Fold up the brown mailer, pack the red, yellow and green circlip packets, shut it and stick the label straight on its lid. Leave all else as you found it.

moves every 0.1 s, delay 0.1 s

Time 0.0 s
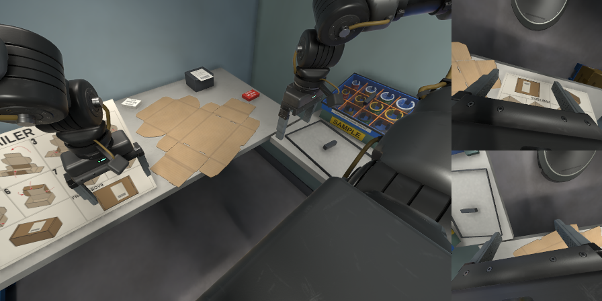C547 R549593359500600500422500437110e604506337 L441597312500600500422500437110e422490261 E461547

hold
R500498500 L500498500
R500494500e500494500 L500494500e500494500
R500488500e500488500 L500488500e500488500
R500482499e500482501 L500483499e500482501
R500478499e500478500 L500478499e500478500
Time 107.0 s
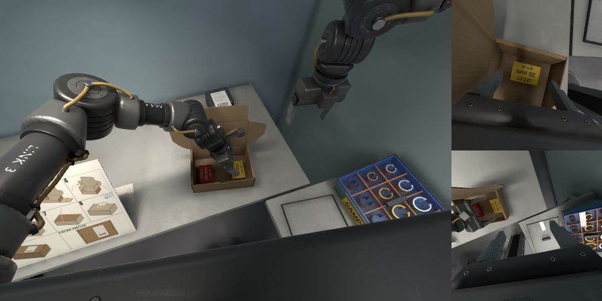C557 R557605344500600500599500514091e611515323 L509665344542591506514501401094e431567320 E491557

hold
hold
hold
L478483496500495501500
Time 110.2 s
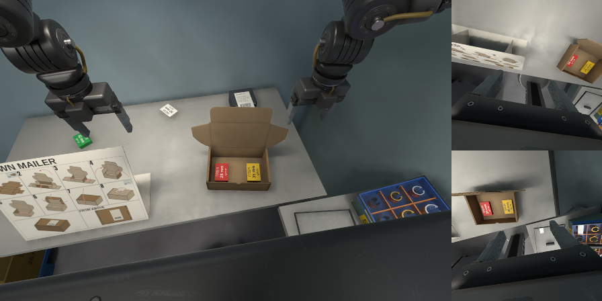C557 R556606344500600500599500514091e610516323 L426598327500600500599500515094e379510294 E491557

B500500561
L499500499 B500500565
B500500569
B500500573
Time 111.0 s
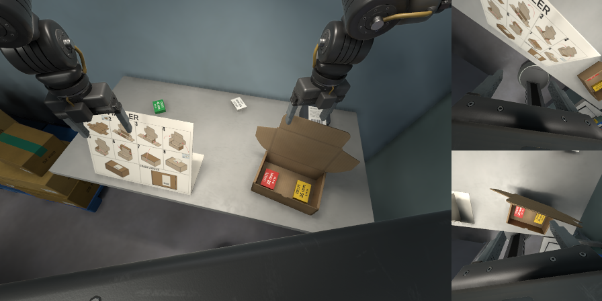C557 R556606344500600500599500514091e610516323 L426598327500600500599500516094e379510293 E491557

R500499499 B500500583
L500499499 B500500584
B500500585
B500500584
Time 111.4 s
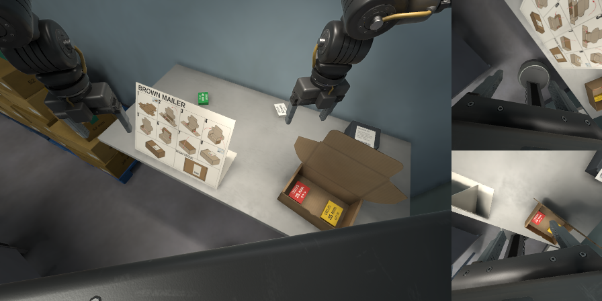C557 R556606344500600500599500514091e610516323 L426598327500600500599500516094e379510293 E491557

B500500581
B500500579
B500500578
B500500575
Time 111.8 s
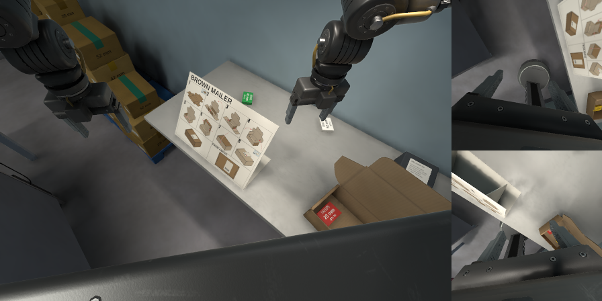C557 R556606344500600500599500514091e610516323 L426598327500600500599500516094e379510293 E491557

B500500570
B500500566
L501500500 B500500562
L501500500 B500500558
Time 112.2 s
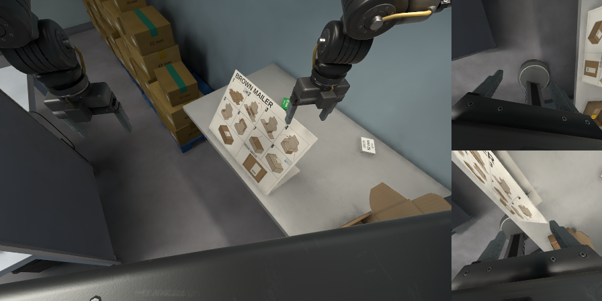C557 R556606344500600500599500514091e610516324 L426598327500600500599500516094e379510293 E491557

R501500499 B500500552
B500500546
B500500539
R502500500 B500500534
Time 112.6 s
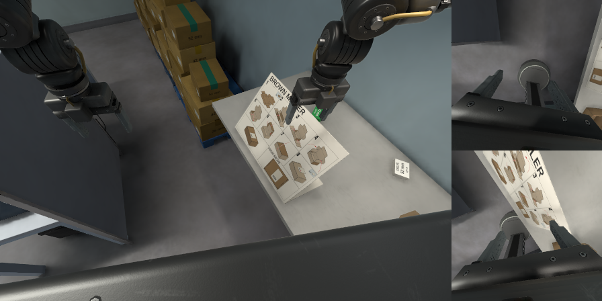C557 R556606344500600500599500514091e610516324 L426598327500600500599500516094e379510293 E491557

B500500527
L502500500 B500500520
B500500514
R501500499 L502500501500501500500 B500500507
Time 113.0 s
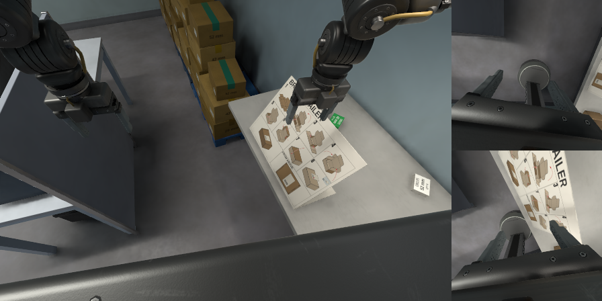C557 R557606344500600500599500514091e611516324 L426598327500600500599500516094e379510294 E491557

L501499501 B503500502
B510500499
B519500499
B529500499
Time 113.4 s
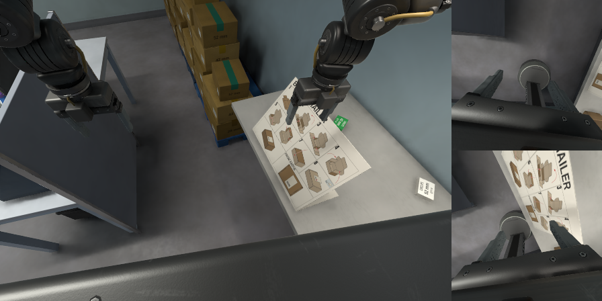C557 R557605344500600500599500514091e610516325 L427598328500600501599500515094e379510295 E491557

R499502505 B538500499
B546500499
B552500499
B557500499
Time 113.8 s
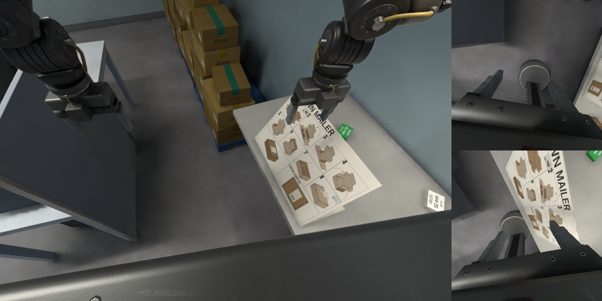C557 R557605344500600500599500514091e611516324 L427598328500600500599500515094e379510294 E491557

B562500498
B564500498
B565500499
B566500499
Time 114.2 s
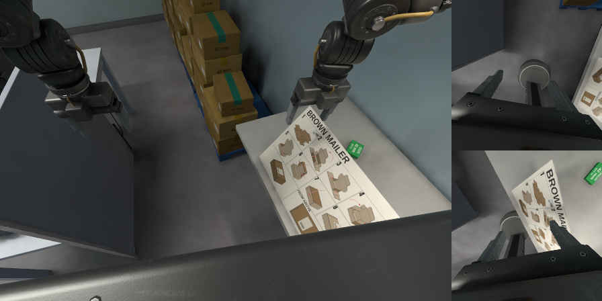C557 R557606344500600500599500514091e611516324 L427598328500600500599500515094e379510294 E491557

B565500499
B560500499
B556500499
B550500499
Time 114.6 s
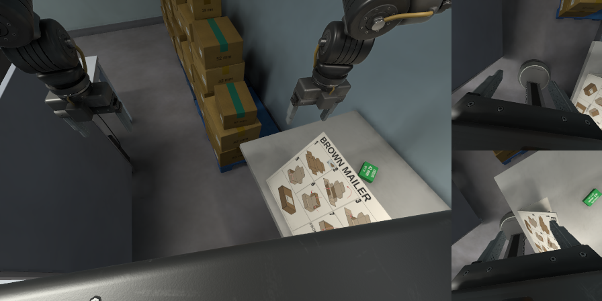C557 R557606344500600500599500514091e611516323 L427598327500600500599500515094e379510293 E491557

B543500499
B535500499
B526500499
B516500499
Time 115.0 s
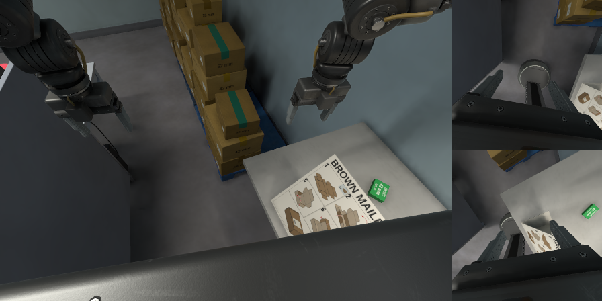C557 R557606344500600500599500514091e611516323 L427598327500600500599500515094e379510293 E491557

B507500499
B502500494
B500500482
B499500467
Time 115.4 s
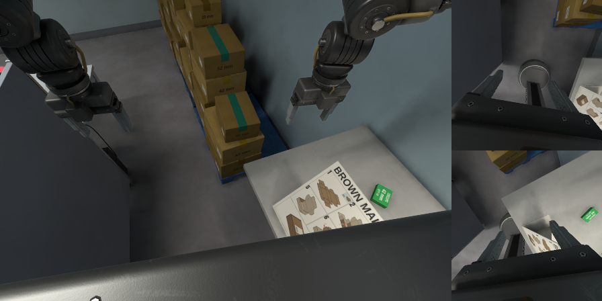C557 R557606344500600500599500514091e611516323 L427598327500600500599500515094e379510293 E491557

R502501501 L502500502 B499500453
R504501501 B500500443
L503500501 B501500434
R502500499500501500500 B500500430
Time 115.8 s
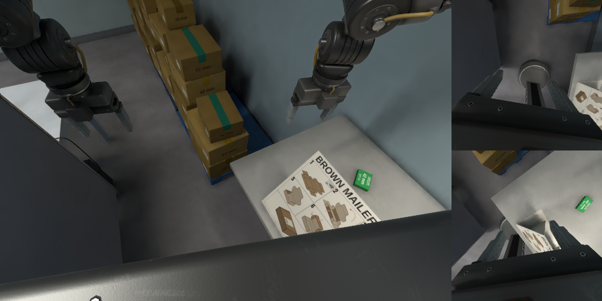C557 R557606344500600500599500514091e611516323 L427598328500600500599500515094e380510294 E491557

L501500499 B500500428
B500500428
B500500431
B500500439
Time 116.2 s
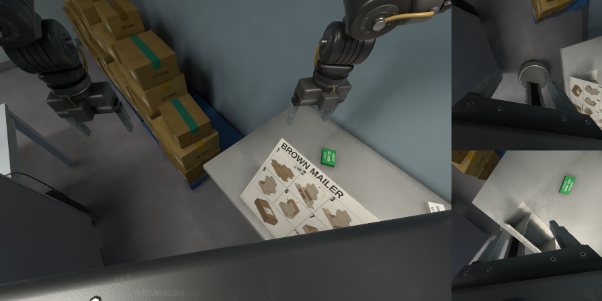C557 R557606344500600500599500513091e611516323 L427598328500600500599500515094e379510294 E491557

B500500449
B500500460
R498499500 B500500474
L497499498 B500500488
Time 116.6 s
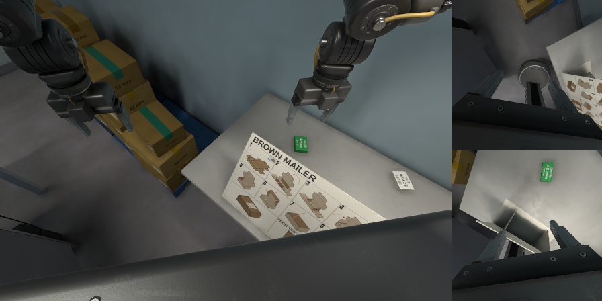C557 R557606344500600500599500513091e610516323 L427598328500600500599500515094e379510294 E491557

R497499500500499500500
hold
hold
R500500500
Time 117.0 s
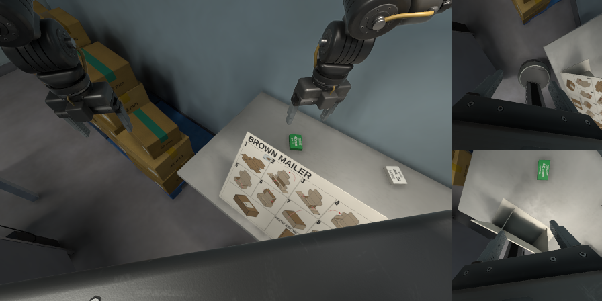C557 R557605344500600500599500514091e611516323 L427598328500600500599500515094e379510294 E491557

L501500500
hold
hold
hold
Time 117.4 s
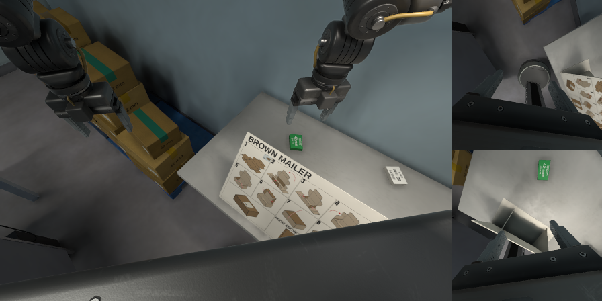C557 R557606344500600500599500514091e610516323 L427598328500600500599500515094e379510294 E491557

R508521512500494500500
R518542524500486500508
R524553529500475500500
R523553531500467500514e499529509
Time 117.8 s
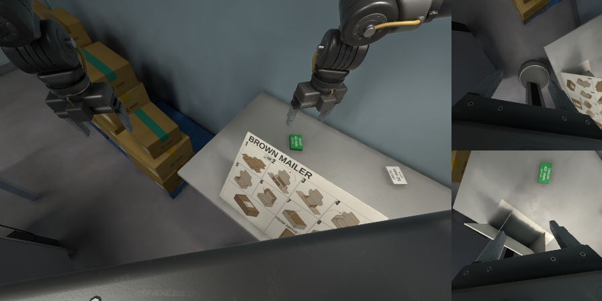C557 R560613349500600500597500522091e612521326 L427598328500600500599500515094e380510294 E491557

R522553530500463500500
R520552530501461500503e497536509
R518551530501461500500e495538509
R518552531501461500500e492540509
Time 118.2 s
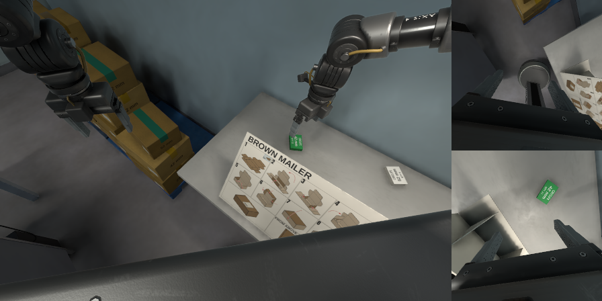C557 R568634360500600499575501566108e610534329 L427598328500600500599500515094e379510294 E491557

R518553532501461500500e486539510
R517553533501462500500e482542509
R514549531501469500500
R510544528501478500500
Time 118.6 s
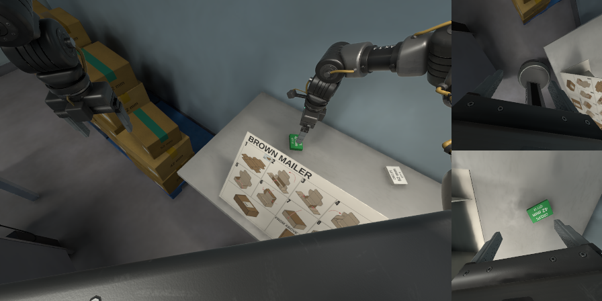C557 R575655373500600499531501595108e604550333 L427598328500600500599500515094e379510294 E491557

R506531520501488500500e480530505
R503518512e489521501
Re496510501
R500502502
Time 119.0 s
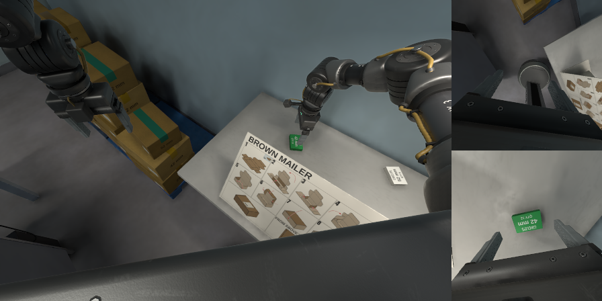C557 R578669382500600499511501599108e597562335 L427598328500600500599500515094e379510294 E491557

hold
R500500500
hold
R503509499
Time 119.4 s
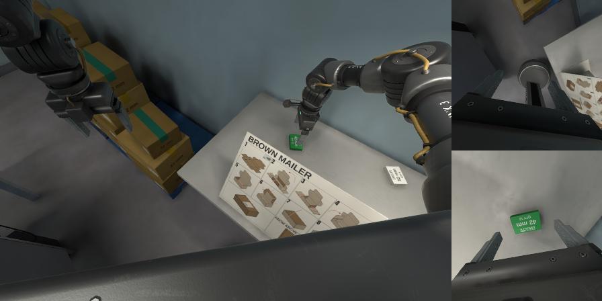C557 R578669382500600500511500599108e596563335 L427598328500600500599500515094e379510294 E491557

R507525498500501500500
R509537497500502500500
R506538498
R502530499
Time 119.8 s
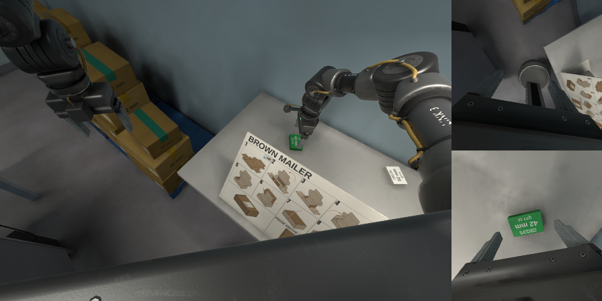C557 R581678382500600500513500599108e594569335 L427598328500600500599500515094e379510294 E491557

R500520499
R500510500
hold
hold
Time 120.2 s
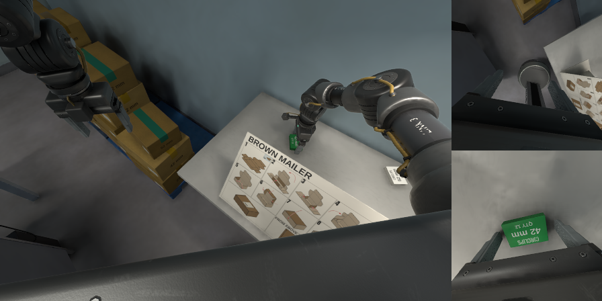C557 R581687381500600500513500599108e590577334 L427598328500600500599500515094e379510294 E491557

hold
R500500500500500500497
hold
hold
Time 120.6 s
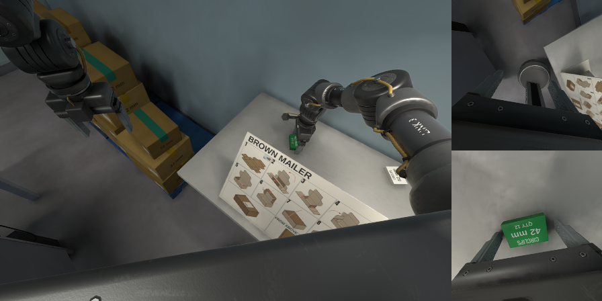C557 R581687381500600500513500599108e589577334 L427598328500600500599500515094e379510294 E491557

R500499499500500500497
hold
R501499500500500500497
hold
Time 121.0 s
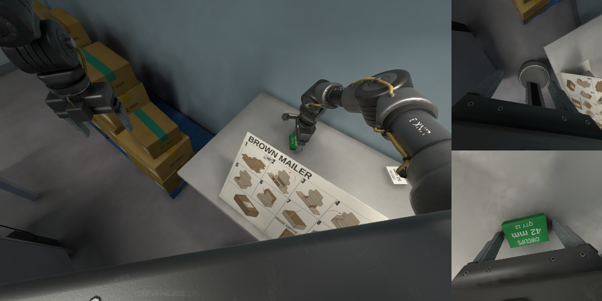C557 R581687381500600500513500599102e590577334 L427598328500600500599500515094e379510294 E491557

R500500500500500500497
hold
R500500500500500500497
R500500500
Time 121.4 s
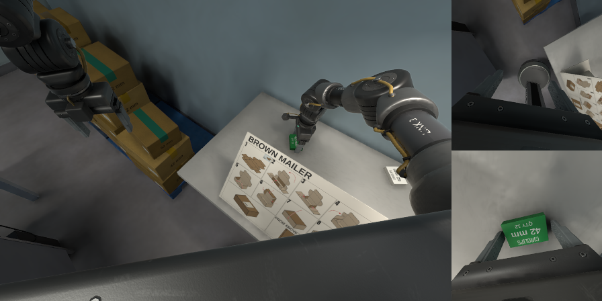C557 R581687381500600500513500599096e590577334 L427598328500600500599500515094e379510294 E491557

R500500500500500500497
hold
R500500500500500500497
hold
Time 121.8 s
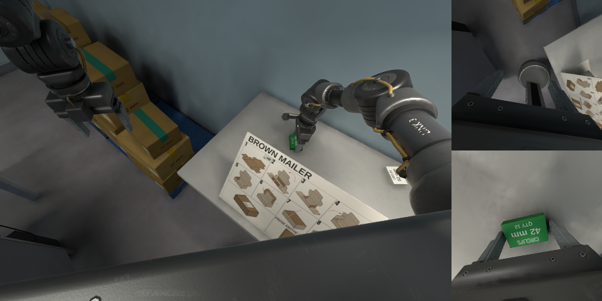C557 R581687381500600500513500599090e589577334 L427598328500600500599500515094e379510294 E491557

R500500500500500500497
hold
R500500500500500500497
hold
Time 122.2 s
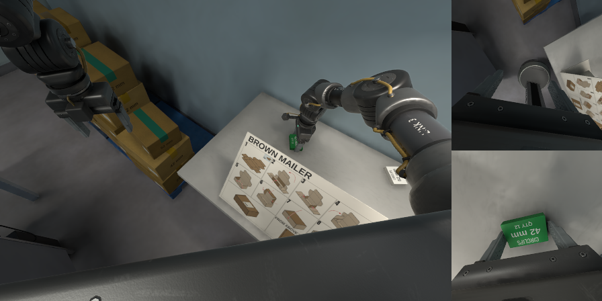C557 R581687381500600500513500599084e589577334 L427598328500600500599500515094e379510294 E491557

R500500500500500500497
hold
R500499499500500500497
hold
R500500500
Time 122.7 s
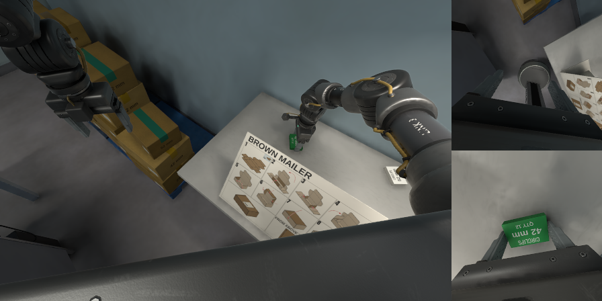C557 R581687381500600500513500599079e589577334 L427598328500600500599500515094e379510294 E491557

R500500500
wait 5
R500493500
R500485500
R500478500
